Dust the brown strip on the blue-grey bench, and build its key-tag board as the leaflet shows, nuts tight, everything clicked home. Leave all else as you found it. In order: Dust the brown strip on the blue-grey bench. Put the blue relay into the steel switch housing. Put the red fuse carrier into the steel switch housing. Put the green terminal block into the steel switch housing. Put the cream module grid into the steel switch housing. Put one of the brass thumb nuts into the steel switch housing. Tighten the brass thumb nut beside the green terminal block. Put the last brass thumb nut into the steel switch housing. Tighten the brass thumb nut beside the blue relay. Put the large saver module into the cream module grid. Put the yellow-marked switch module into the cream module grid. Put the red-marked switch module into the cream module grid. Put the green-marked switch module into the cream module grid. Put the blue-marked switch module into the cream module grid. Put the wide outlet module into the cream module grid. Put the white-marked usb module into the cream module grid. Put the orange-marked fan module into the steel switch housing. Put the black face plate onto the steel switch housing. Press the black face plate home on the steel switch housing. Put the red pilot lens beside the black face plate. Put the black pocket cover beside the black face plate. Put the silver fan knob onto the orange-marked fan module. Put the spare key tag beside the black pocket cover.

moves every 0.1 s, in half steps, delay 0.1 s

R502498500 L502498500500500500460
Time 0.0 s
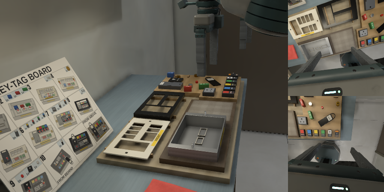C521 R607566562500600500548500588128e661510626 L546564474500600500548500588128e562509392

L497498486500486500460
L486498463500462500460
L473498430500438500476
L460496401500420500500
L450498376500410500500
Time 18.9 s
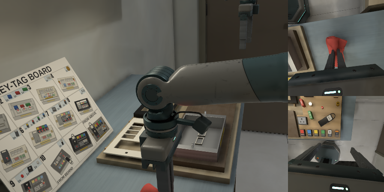C521 R607566562500600500548500588128e661510626 L503609379501600500464500407009e584530356

hold
hold
L502498500500500500500
hold
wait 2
L502500502500500500540
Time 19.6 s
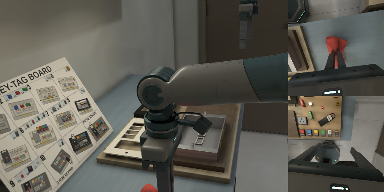C521 R607566562500600500548500588128e661510626 L503609378501600500464500407009e584530355

L502500502500500500540
L502500502500500500540
L502496502500500500515
hold
hold
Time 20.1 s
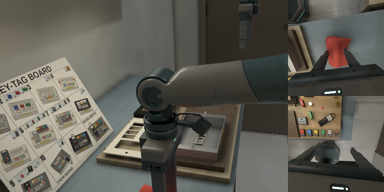C521 R607566561500600500548500588128e661510626 L503610378501600499464500407064e584530356

hold
hold
L504466502
L504432504
L512396517
L521382534
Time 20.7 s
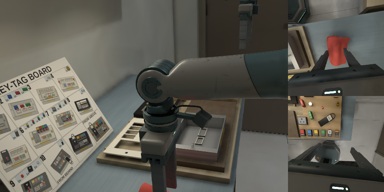C521 R607566561500600500548500588128e661510626 L503604379501600500464500407064e584529355

L537392567500500498500
L552412597
L564440622
L572464636
L574482641e484490520
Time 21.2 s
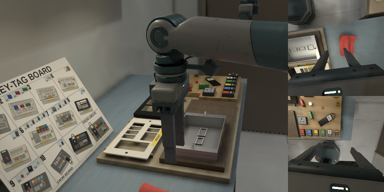C521 R607566562500600500548500588128e661510626 L511586395501600499464500407064e585525354

L577492645
L577496647
L577498647
L579500647
L577500645
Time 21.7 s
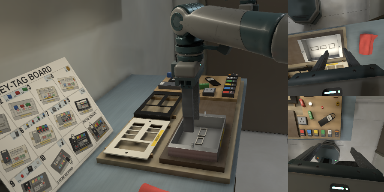C521 R607566562500600500548500588128e661510626 L526584424501600499464499407064e581524359

L574500637
L567498624e452494565
L554498601
L542498576
L527498548
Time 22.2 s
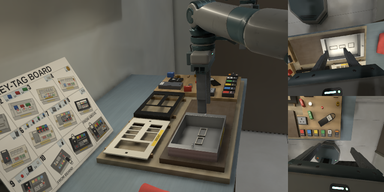C521 R607566562500600500548500588128e661510626 L539584449501600499464499407064e572523370

hold
hold
hold
hold
B501500500
B508500500
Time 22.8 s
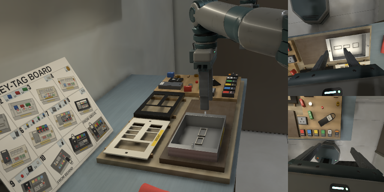C521 R607566561500600500548500588128e661510626 L541584453502600499464500407064e569523374

B520501500
B533502500
B541502500
L498502502 B543502500
B538502500
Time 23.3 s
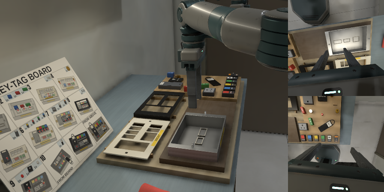C521 R596566567500600500548500588128e651511631 L530585458502600500464500407064e559523379

B528501500
B513500500
hold
hold
hold
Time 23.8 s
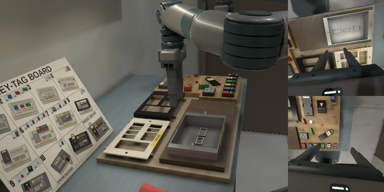C521 R585566572500600500548500588128e640510636 L520585463502600499464500407064e549523384

hold
hold
hold
hold
hold
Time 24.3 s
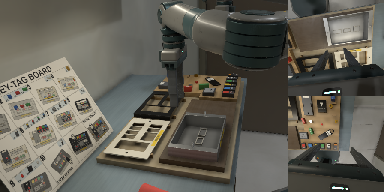C521 R585566572500600500548500588128e640510636 L520585463502600499464500407064e549523384

hold
hold
R518498522 L503498526500500500474
R534496543 L505498554
R548494562 L507496594
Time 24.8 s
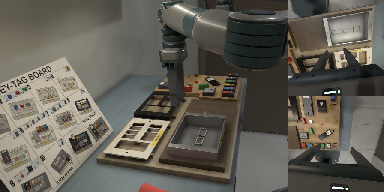C521 R586566572500600500548500588128e641510636 L520585464502600500464500407052e548523384

R553494567 L510496624
R553492567 L508496646
R553492565 L510498656500500502500e446492642
R553492565 L510498662
R553494565e579502530 L510498664
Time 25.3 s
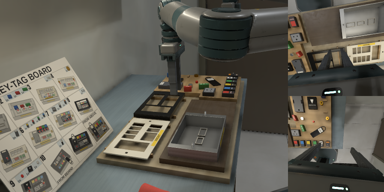C521 R596565585500600500548500588128e655512644 L521584487502600499464500407038e538523405

R553494567 L510498666
R551494567 L510498666
R551494565 L510498666502500502500
R551492565 L510498666
R553492565 L510498664
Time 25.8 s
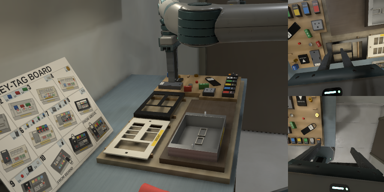C521 R606564598500600500548500588128e672513650 L523584521502600499464500407038e532521437

R553492565 L510498664
R552492563 L510498664
R548494560 L508498664502500504500
R536494543 L508500662
R520496522 L508504660
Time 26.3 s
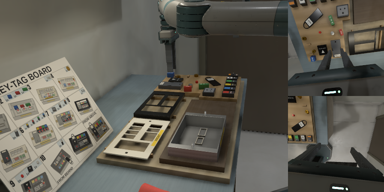C521 R616563612500600500548500588128e688516653 L525584555502600499464500407038e537521471

L507510650
L505520634
L504530602
L503534570
L500526536
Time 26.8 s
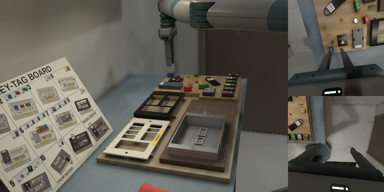C521 R618563615500600500548500588128e691516653 L526587584501600499464500407038e552522503

hold
L498504500
hold
hold
hold
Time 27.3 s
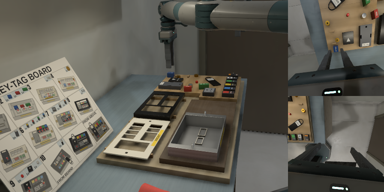C521 R618562615500600500548500588128e691516653 L526591589500600500464500407038e557524509

hold
hold
R502496496 L501498494
L501498492
hold
hold
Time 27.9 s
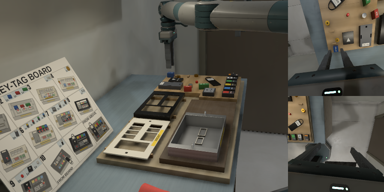C521 R618562615500600500548500588128e691516653 L526591589500600500464500407038e556524509

hold
hold
L502520498500504500500
L502542500500508502500
L504558500
L504556500
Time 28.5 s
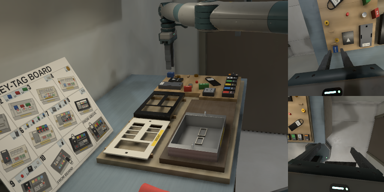C521 R618562615500600500548500588128e691516653 L526594589500600500462500407038e556526509

L502538498500502500500
hold
hold
hold
hold
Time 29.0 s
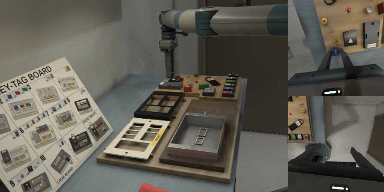C521 R618562615500600500548500588128e691516653 L526601589500600500460500408038e557530509

L502498496500500500471
hold
hold
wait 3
L504480496
L503460492
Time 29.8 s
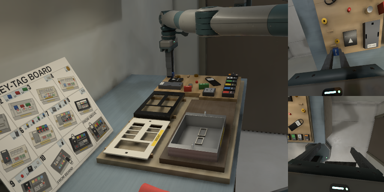C521 R618562615500600500548500588128e691516653 L526601589500600500460500408022e557530510

L503440472500508500500
L502434441500518500500
L500442403500526500500
L501458371500530498500
L503474349500534498500
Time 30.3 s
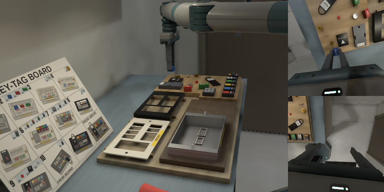C521 R618562615500600500548500588128e691516653 L526591580498600500452499412022e550524500

L504486337500538496500
L505492331500540496500
L505496327498542496500
L505498327498546498500
L503500327498548498500
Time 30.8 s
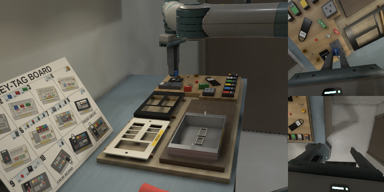C521 R618562615500600500548500588128e691516653 L527588548499600501430500428022e535523466

L503500327498548498500e488498338
L503500327498548498500
L505500327498550498500
L505500327500552498500
L503500327500552498500
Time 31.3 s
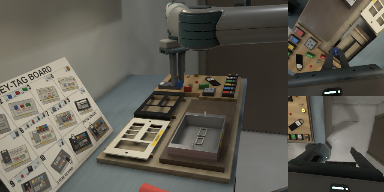C521 R618562615500600500548500588128e691516653 L527588514499600501410499456022e533523432

L503500327498550498500
L503500327498550498500
L503500327498548498500
L503498327498548498500e571500348
R502498498e500494500 L503498329498546498500
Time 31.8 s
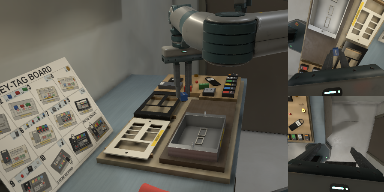C521 R618562615500600500548500588128e691516653 L527589480499600501401500489022e541525399

L505498331498544500500
L505500331498542498500
L505502331500540500500
L504506335500538500500
L503518353500536500500
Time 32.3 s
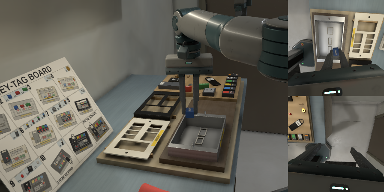C521 R618562614500600500548500588128e692515653 L527589446500600501402500519022e559525370

L504530377498532500500
L502544419498522500500
L502558458498512500500
L501560486
L502556496
